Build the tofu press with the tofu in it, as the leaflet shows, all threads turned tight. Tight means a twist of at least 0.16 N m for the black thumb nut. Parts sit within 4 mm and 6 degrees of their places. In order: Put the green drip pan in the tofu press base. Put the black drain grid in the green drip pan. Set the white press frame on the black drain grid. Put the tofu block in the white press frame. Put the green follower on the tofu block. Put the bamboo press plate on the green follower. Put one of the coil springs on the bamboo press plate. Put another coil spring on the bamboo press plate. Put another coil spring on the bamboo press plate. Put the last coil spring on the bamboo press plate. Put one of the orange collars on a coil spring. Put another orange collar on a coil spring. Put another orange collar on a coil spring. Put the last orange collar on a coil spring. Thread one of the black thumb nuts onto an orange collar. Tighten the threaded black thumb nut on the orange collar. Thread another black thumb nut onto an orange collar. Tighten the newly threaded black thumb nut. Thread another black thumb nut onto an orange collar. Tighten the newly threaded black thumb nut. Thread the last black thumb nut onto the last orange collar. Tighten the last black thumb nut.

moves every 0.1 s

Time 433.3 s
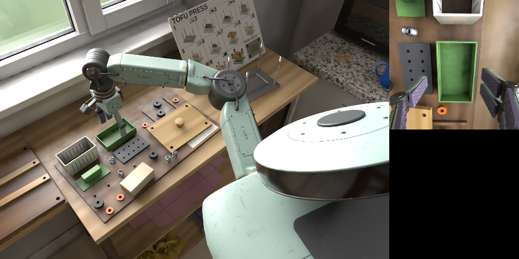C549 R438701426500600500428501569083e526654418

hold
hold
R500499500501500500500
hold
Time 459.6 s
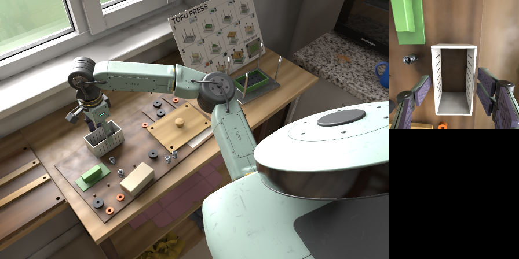C549 R430702418500600500429500571073e519656417

hold
hold
R500500500500500500481
hold
hold
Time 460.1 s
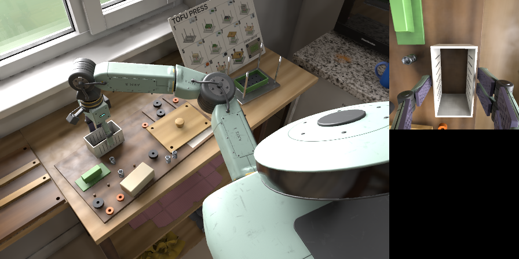C549 R430703418500600500429500571071e519656417

hold
hold
hold
hold
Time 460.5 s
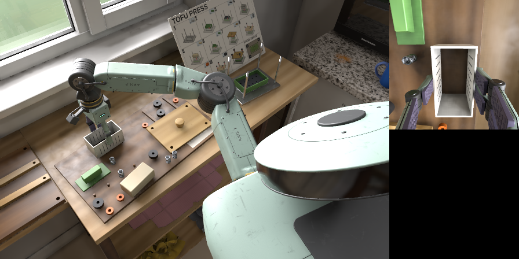C549 R430703418500600500429500571058e519656417

R500500500500500500495
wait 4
R501493500
R503486501
R509479506
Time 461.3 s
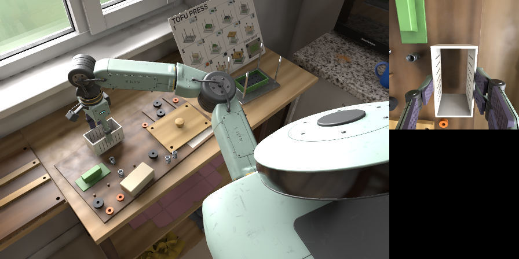C549 R430698418500600500429500570058e519655416

R517477513500501500500
R527480520500504500500
R534486524500505499500
R537491526500506499500
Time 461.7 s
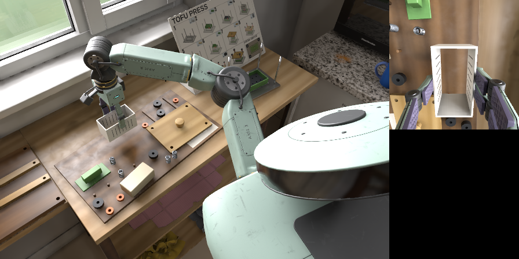C549 R441691426500600500432500574058e528651417

R539492527500506500500
R538493527500506500500
R539493528500506499500
R537494527500506499500
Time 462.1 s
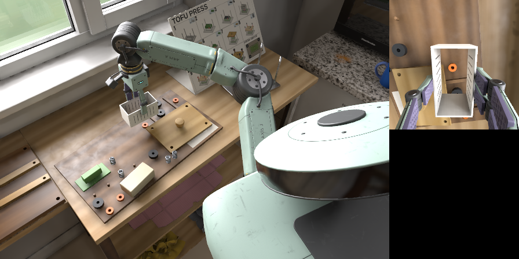C549 R460688440500600500440500580058e543650419

R535495525500505500500
R529502520500504500500
R520509513
R510508507500501499500
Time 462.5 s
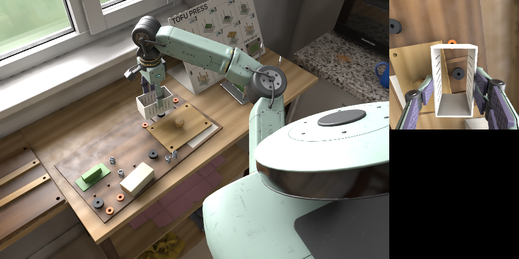C549 R471689448500600500444500583058e553651419

R503503503
hold
hold
hold
B501496500
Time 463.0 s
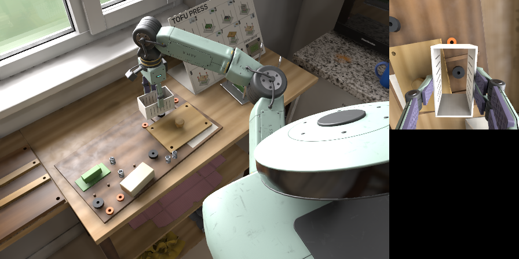C549 R471689448500600500445500583058e553652419

B502490500
B502483500
B503477500
B505471500
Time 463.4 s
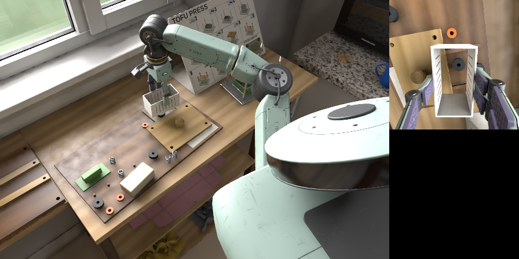C549 R477689451500600500445500583058e559651423

B506466500
B506463500
B506461500
B506461500
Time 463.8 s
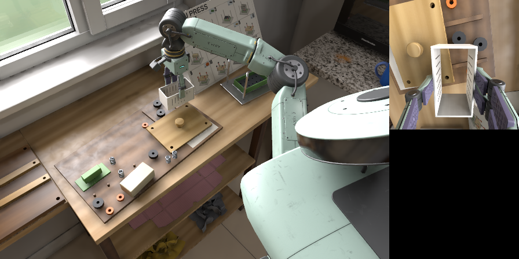C549 R488689459500600500445500583058e572652432

B506462500
B505464499
B505466499
B504470500
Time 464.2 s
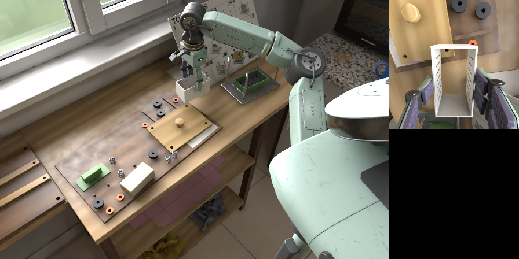C549 R503690469500600500445500583058e586652441

B504476500
B503482500
B502489500
hold
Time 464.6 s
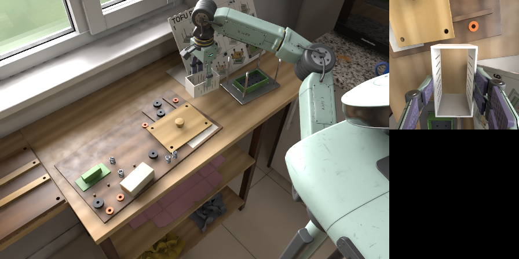C549 R511690475500600500445500583058e593652446

hold
hold
hold
hold
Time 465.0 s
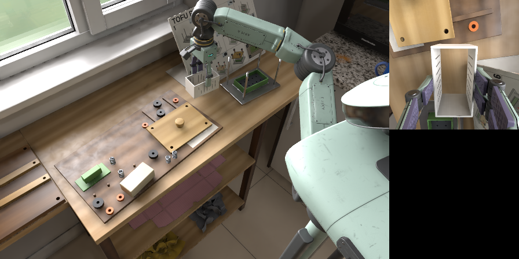C549 R511689474500600500445500583058e593651446

hold
hold
R500491500
R501481500
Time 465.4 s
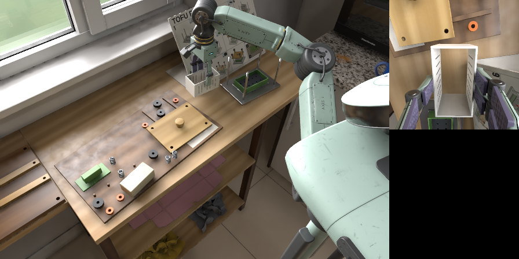C549 R511687475500600500445500584058e593651445

R504468500
R510459501
R520456501
R531459502
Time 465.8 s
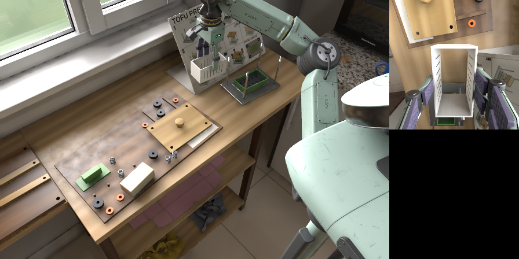C549 R516672475500600500445500583058e593644442

R541469502
R549478503
R553488504
R554494506
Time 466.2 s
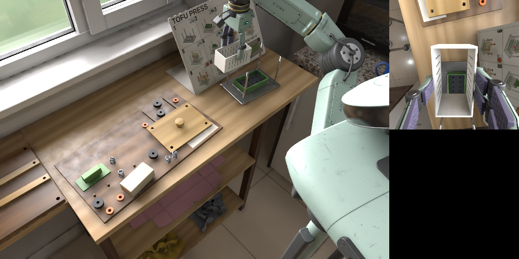C549 R539661477500600500445500583058e607641437

R554497511e535501488
R550498517e527499488
R537502528e511501496
R524511537e498506505
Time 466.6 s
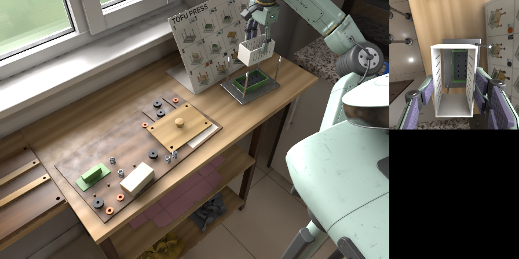C549 R558661487500600499445500583058e619641434

R511529532
R503545521
R500550510
R500548504
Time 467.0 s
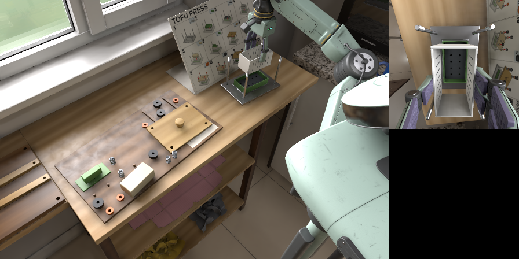C549 R560678495501600499445501583058e621650437

R500537502
R500525501
R500512500
R500504499
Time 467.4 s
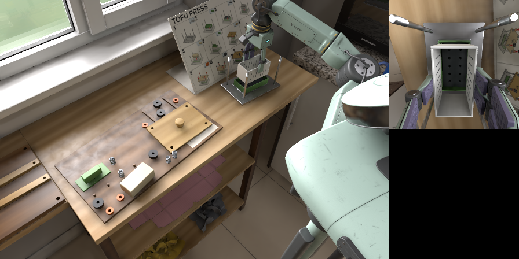C549 R560690495500600500445500583058e625655438

hold
hold
R500505500
R500511500
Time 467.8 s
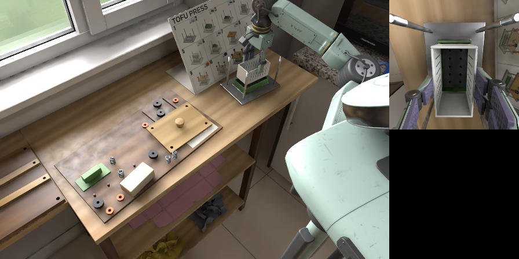C549 R560691495500600500445500583058e625656438

R500515500
R499517500
R500514500
R500510500
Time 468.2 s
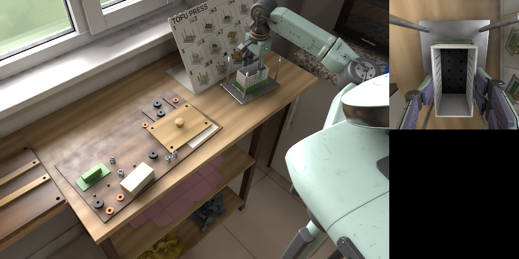C549 R560698495500600500445500583058e627659439

R500505500
hold
hold
R500500500500500500511
hold
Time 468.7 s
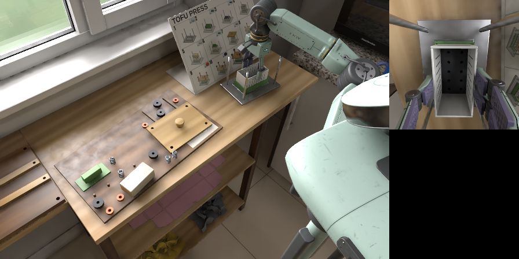C549 R560699495500600500445500583058e627660439

hold
hold
hold
hold
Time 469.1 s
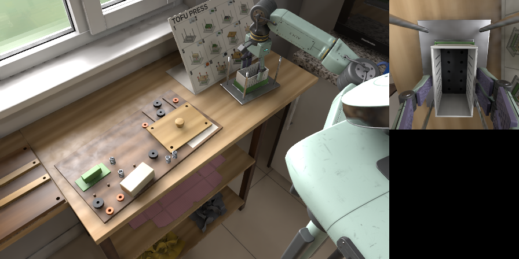C549 R560699495500600500445500583069e627660439

R500496500
R500488500
R500476500
R499463499
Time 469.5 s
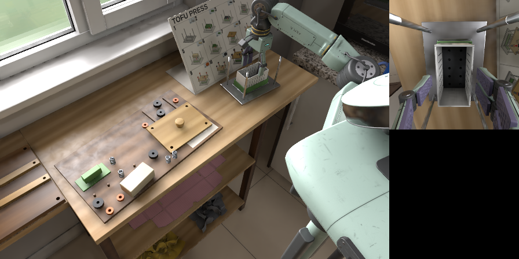C549 R560691495500600500445500583069e626657438

R494456493500500500494
R486456484
R478463475500499500500
R470474467
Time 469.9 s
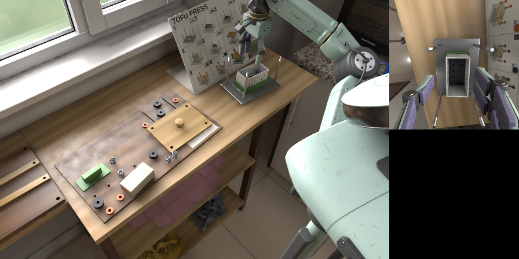C549 R553673486500600500444500583063e620648437

R466487462500498500500
R464496460500497500500
R464503460500497500500
R464507460499496500500
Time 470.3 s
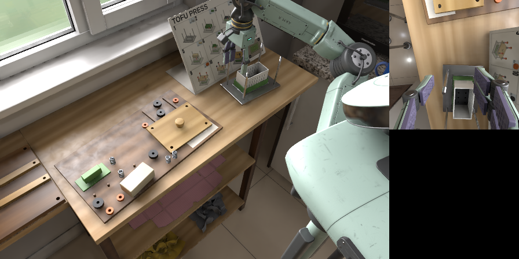C549 R537672469500600501441499581063e616644436

R464509460499496500500
R465510460499496500500
R465511460499496501500
R464512460500496501500e476506511
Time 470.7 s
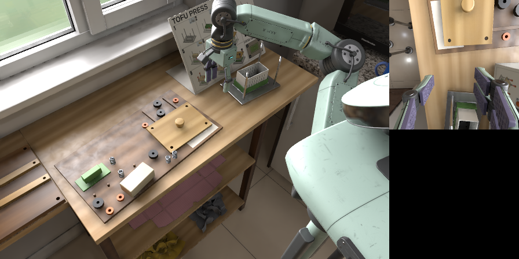C549 R522677451500600501436500577063e608642438

R464511461500496500500e472508512
R464511461499496500500e470501507
R464511460499496501500e467505508
R464511459499496501500e463511510
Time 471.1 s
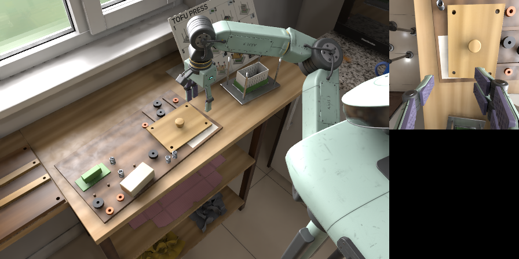C549 R506681433500600500431500573063e594644442

R464511460499496501500e461507506
R465511460500496500500
R465510459500496500500
R464510460500496501500e454511500
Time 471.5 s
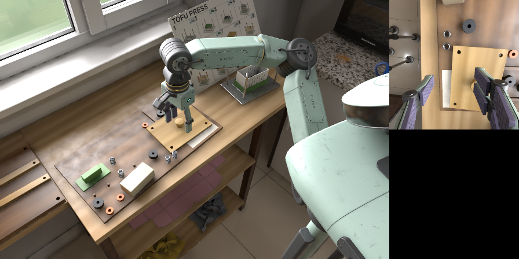C549 R491686415501600500427500568063e576645442

R465511461500497501500e453515499
R464512460499496501500e455506492
R464511460500496501500e458500486
R465510460500496501500
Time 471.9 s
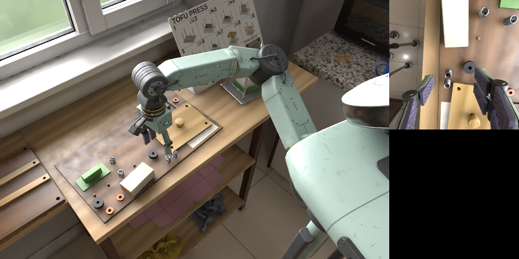C549 R477690399500600500424500565063e556648439

R465511461500497501500
R466511463500498501500
R474512471500498500500
R483515481
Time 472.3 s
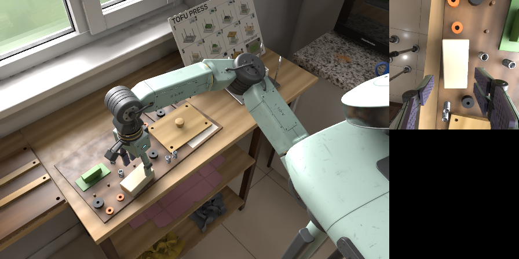C549 R463696382501600500421501561063e539649430

R491514491
R497507498
R499501500
hold
hold
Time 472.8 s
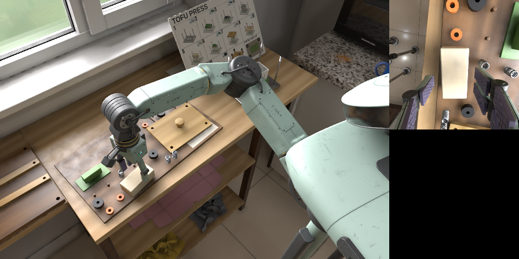C549 R461699381501600500421500561063e536651429

R500507500
R499513500
R499515501
R500513500
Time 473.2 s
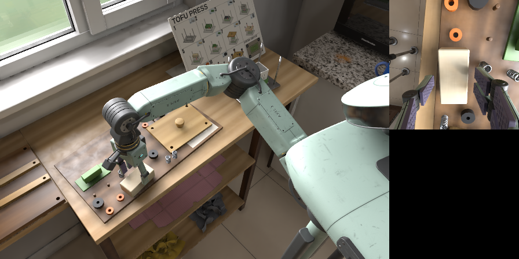C549 R461704381500600500421500561063e536653430

R501507500
R500502500
hold
R500500500500500501482
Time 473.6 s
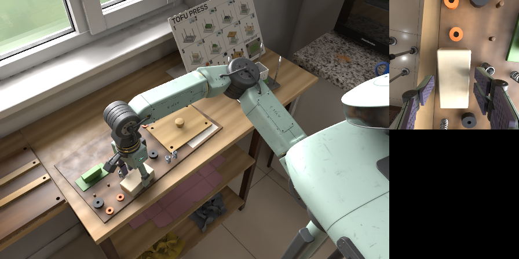C549 R461705381500600500421500561063e536654430

hold
hold
hold
hold
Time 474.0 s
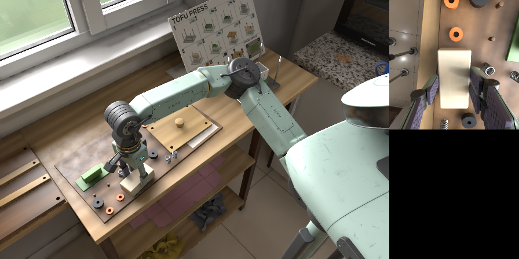C549 R461705381500600500421500561048e536654430

hold
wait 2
R500492501
R501483503
R506473511
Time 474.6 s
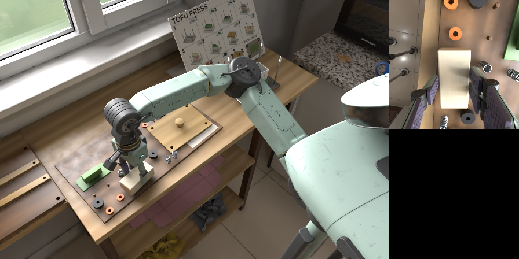C549 R461702382500600500421499561047e537652430

R511468521
R516471533500501500500
R521479540500502499500
R523486545500503499500
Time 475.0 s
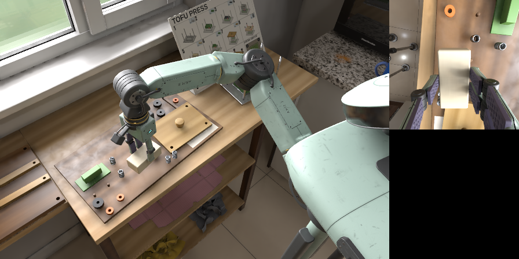C549 R466691392499600500422499562047e547648434

R524490547500503500500
R525492546500503500500
R526492546500504499500
R527491545500504499500
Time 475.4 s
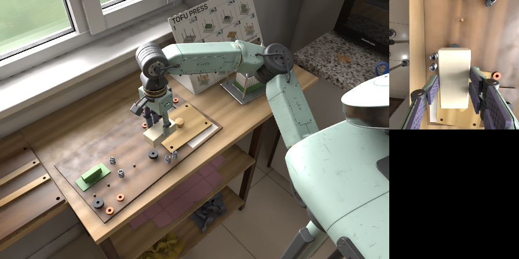C549 R477687413499600500425500566047e562649441

R528491545500504500500
R528491544500503500500
R530492543501503499500
R531492542501504499500
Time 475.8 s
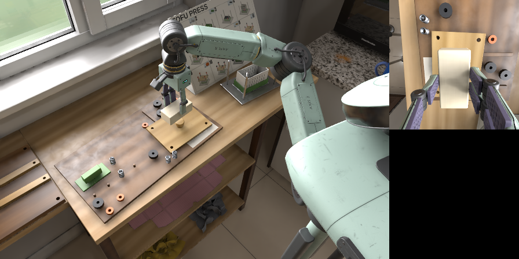C549 R491683435500600500429500570047e577650445

R532491542500504500500
R533491540500504500500
R535491539500504499500
R536491538501503499500
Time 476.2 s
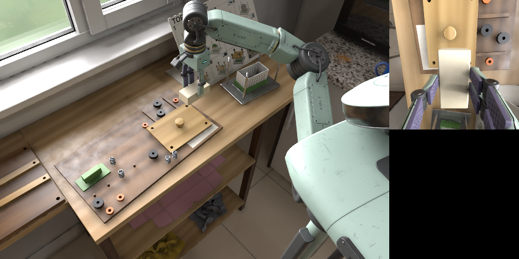C549 R506679454500600499433500575047e589651446

R537491537501503500500
R539491535500504500500
R540492532500504500500
R542492531500504499500
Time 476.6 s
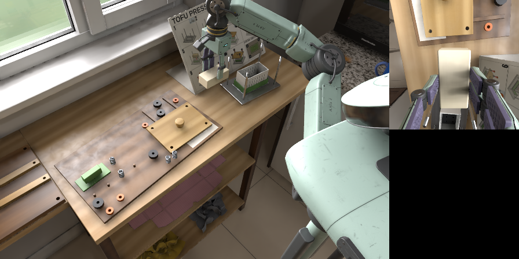C549 R520676468500600499437500578047e601652445

R543491530500504499500
R544492529501503500500e526489488
R544493529501503500500e525488487
R545496529500504499500e520496491
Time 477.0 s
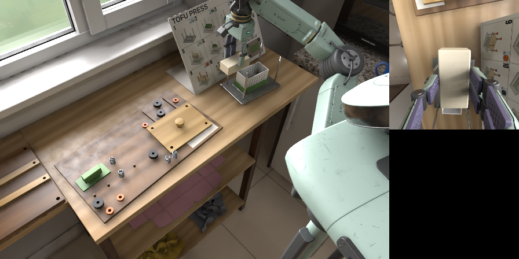C549 R542672483499600500442500581047e612649441

R543503529500503499500
R536514524500502500500
R529523519
R517525511
